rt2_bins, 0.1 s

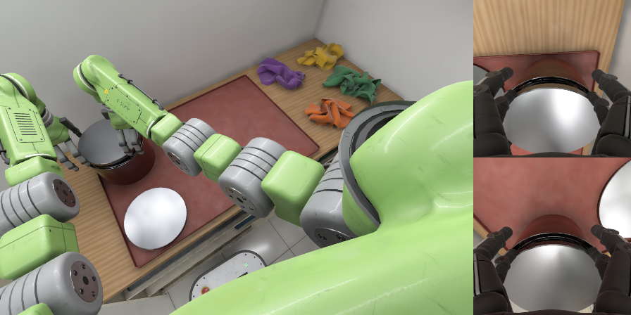R 639 40 165, -1 0 -100, -91 42 0, 108, tips 18 -62 147, 18 62 146, -18 63 146, -18 -63 146. L 681 230 168, 1 0 -100, 100 0 1, 108, tips 18 62 147, 18 -62 147, -18 -63 146, -18 63 147. Base. Head -30 60. Camera 94 -32 784, 43 -25 -87, -50 -87 0

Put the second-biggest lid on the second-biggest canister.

0 128 128 126 128 128 128 35 128 128 128 128 128 128 128 128 128 128 128 128 128 128 126 128 128 128 36 128 128 128 128 128 128 128 128 128 128 128 128 128 128 128 128 128
